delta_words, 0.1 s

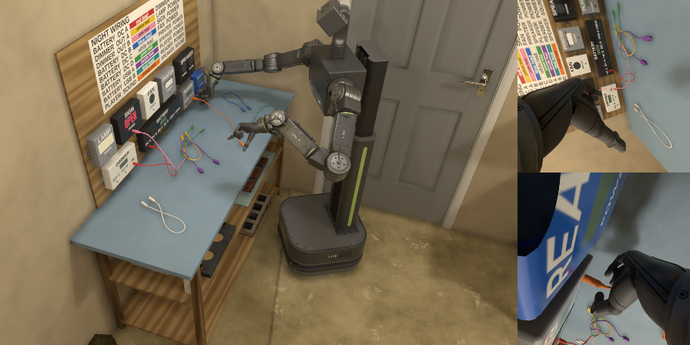R -290 1281 2140, -61 17 -77, 11 98 14, 20, tips 13 17 90, 14 62 92, 5 36 62, -8 34 55, -18 33 50. L -58 1110 1521, -62 57 -53, 65 0 -76, 61, tips 13 11 103, 13 -89 104, 5 -37 62, -9 -33 56, -18 -33 51. Base. Camera 2120, 2 64 77, 100 -3 0

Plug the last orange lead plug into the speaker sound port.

R right 24 up 1 away 10 tipaway 0 close 4t501504500i500496500m500500500l500500500 L right 0t500500500i500500500m500500501r500500500l501500501 B500500500
